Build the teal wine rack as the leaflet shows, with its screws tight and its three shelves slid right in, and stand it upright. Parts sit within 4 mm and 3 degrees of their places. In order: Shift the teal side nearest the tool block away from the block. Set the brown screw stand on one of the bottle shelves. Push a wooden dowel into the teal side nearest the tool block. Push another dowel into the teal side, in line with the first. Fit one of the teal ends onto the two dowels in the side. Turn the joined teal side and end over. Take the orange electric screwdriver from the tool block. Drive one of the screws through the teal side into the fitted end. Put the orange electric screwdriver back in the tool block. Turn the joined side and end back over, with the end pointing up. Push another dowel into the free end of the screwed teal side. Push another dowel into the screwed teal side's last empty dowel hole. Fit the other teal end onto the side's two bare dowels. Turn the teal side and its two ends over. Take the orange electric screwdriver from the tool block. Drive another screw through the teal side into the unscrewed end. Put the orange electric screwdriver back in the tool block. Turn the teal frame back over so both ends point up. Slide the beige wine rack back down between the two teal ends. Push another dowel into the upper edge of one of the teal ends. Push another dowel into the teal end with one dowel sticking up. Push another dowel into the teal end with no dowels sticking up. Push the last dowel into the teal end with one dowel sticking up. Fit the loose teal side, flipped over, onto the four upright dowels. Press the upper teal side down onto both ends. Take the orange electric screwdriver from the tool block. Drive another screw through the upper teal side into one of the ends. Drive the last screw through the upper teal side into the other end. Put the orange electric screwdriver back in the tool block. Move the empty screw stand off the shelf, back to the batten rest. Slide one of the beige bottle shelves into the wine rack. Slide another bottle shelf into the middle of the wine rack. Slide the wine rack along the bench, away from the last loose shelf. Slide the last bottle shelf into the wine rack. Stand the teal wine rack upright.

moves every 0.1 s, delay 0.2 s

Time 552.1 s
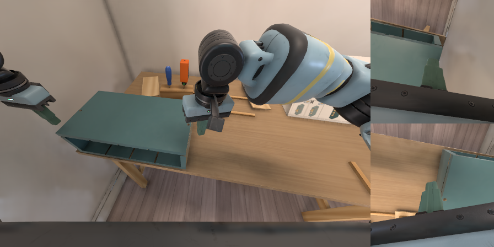C550 R509577302497600501401497488000e585534294 L394580314500600500402500518000e361542247 E500550

R478514491499516498500 L500509500
R487519495499510499500 L501515500
R494521498500504500500 L501518500
R498518499 L500517500
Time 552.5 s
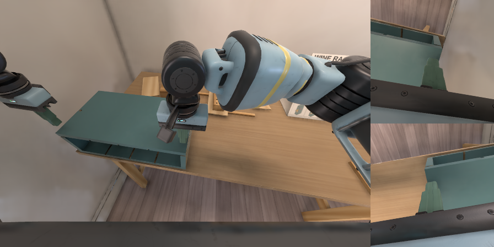C550 R498582298500600500401500516000e575536296 L394582314500600500402500518000e361543246 E500550

R500514499 L500514500
R500512500 L500511500
R500514500 L500511500
R500515500499500500500 L500512500
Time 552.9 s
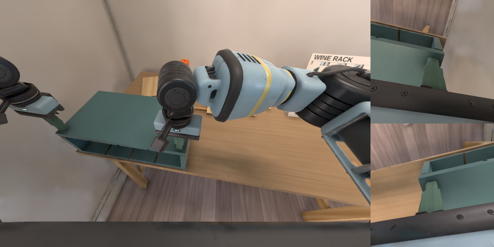C550 R497588298500600501402500518000e574539296 L394589315500600500402500518000e361544246 E500550

R500515500 L500512500
L500512500
hold
hold
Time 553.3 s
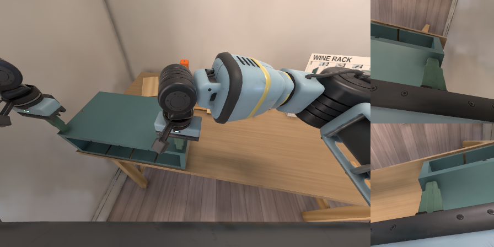C550 R497589298500600502402499518000e574540297 L394589315500600501402500518000e360545246 E500550

R500505500 L500502500
R501496501 L500493502
R502492510e503492499 L502488510
R504490520 L504487519
R505494527 L505494527
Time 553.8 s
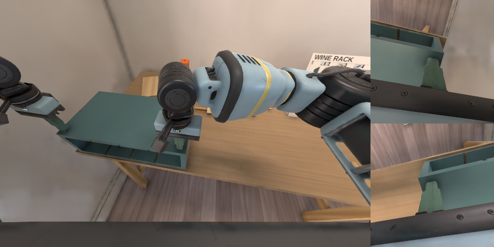C550 R498587299500600500402500518000e575538296 L394587316500600500402500518000e362544247 E500550

R505499531 L505500532
R505501534 L505501533
R505501533 L505501533
R505501533 L505501533
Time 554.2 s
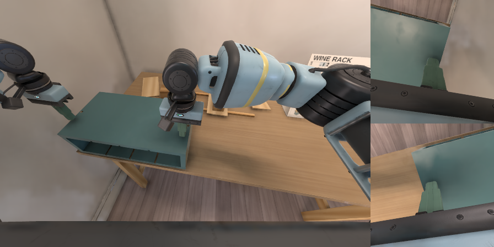C550 R500586312500600500402500518000e575538296 L396586329500600500402500518000e368545259 E500550

R505501533 L505501533e520495527
R505502533e494498501 L505501533e522495527
R506501533 L506500533
R505500533 L506500532
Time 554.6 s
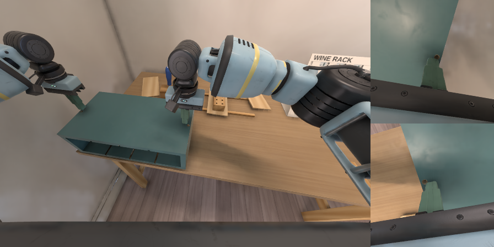C550 R502586326500600499402500518000e573538296 L399586343500600499402500518000e377543270 E500550

R505502532 L505502531
R504503526 L504504526
R503505519 L503505520
R502508510 L501507511
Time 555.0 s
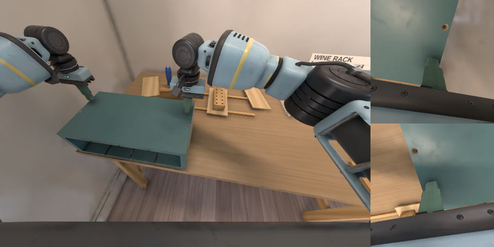C550 R504587339500600499402500518000e568538296 L401587356500600499402501518000e388543281 E500550

R500510503 L500510504
R500511501 L499512500
R500515501 L500512500
R500517500 L500515500
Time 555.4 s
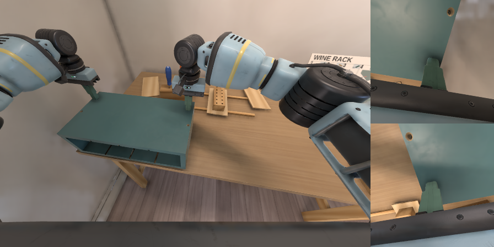C550 R505588342500600500402500518000e567540297 L401590359500600501402500518000e391544283 E500550

R500519500 L499517500
R500520500 L499518500
hold
hold
R500511501 L499508500
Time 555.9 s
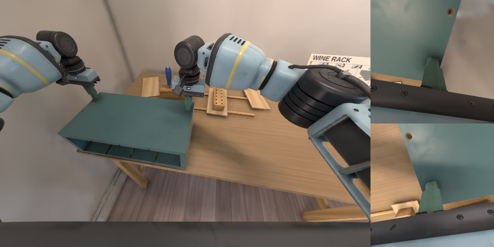C550 R505589343499600501402499518000e567540298 L401590360500600502402500518000e391544284 E500550

R500503500 L499499499
R499495494e504494500 L499491494
R498490486e506491500 L498485487
R496490476 L497488477
R495496470 L495496470e471500476
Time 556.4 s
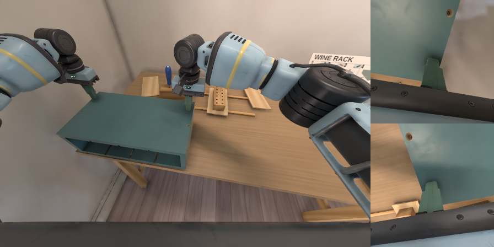C550 R505587340500600500402500518000e568537296 L401587357500600500402500518000e389543280 E500550

R495501468 L494502467e470502472
R495501468 L494502467
R495500467 L495501467
R495501467 L495502467
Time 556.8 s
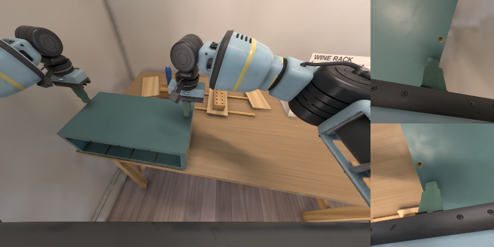C550 R503586328500600501402500518000e573538296 L399585345500600501402500518000e376544270 E500550

R495501467e503499500 L495501468
R494502467e501499500 L495502468
R494501467e500500500 L495501467
R495500468e499500500 L495501468
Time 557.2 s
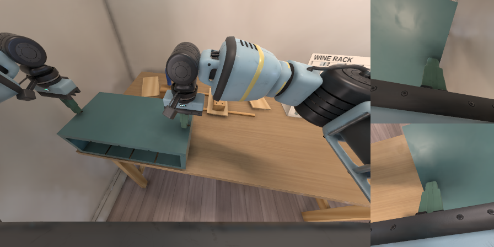C550 R500586313500600500402500518000e575538296 L397586331500600500402500518000e368544258 E500550

R496502470e499500500 L495503470
R496503474e499499500 L496503474
R497506483e498501500 L498506483
R498508493e500504500 L499510494
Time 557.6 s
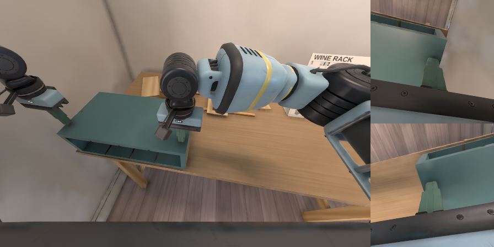C550 R498587300500600501402500518000e575538296 L394587317500600501402500518000e362544247 E500550

R500510500e500507500 L500511500
R500510501 L500511501
R500513501 L500513500
R500516501 L500517500
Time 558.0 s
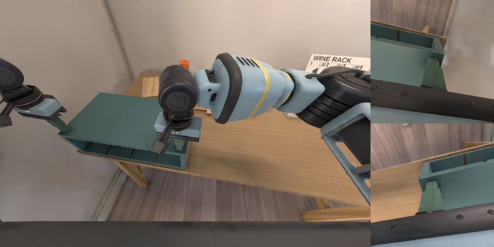C550 R497589298500600501402499518000e574540296 L394590315500600500402500518000e361545246 E500550

R500519501 L500521500
R500521501 L500523500
R500522501 L500524500
hold
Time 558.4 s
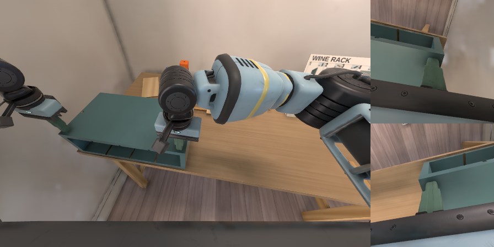C550 R497590298499600501402499518000e574540297 L393590316500600502402499518000e360545246 E500550

hold
R500517501 L500518500
R500511501 L500512500
R501498501 L500498500
R501484501 L500483500
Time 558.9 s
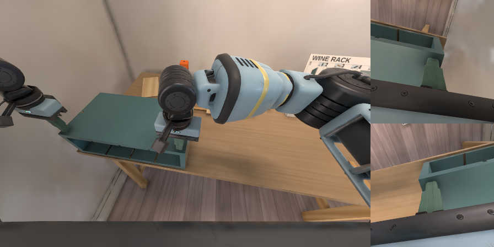C550 R497589298500600501402500518000e574540297 L394590315500600501402500518000e361545246 E500550

R500471501 L500468500
R500467500 L501465499
R500475500 L501474500
R500485501 L500484501
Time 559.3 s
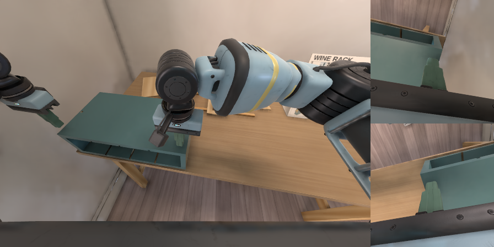C550 R498579298500600500402500518000e574535296 L394580314500600500402500518000e361543247 E500550

R500493501 L499493501
hold
L500500500
hold
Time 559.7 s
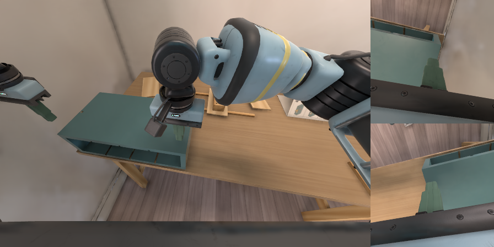C550 R498575298500600500402500518000e574533296 L394575315500600500402500518000e362542248 E500550

hold
hold
R500501499
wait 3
B503499498
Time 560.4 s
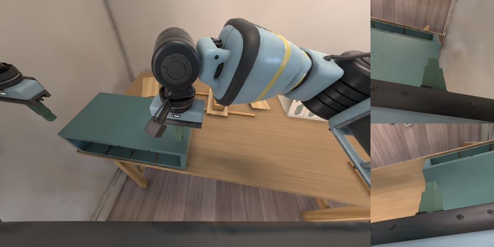C550 R498575297500600500402500518000e574533296 L394575315500600500402500518000e362542248 E500550

B512498490
B525496479
B538494469
L501502504 B548492460
B556490454
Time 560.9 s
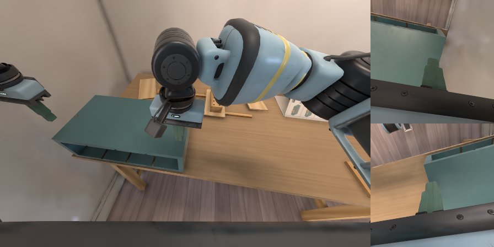C550 R498575298500600501402500518000e576533298 L394575315500600501402500518000e363542253 E500550

B561489450
B562489449
B560489449
B556490453
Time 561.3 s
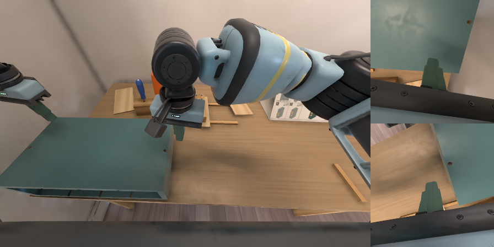C550 R498575297500600500402500518000e576533298 L394575315500600500402500518000e363542254 E500550

B549491460
B539493468
B527496477
B513498488
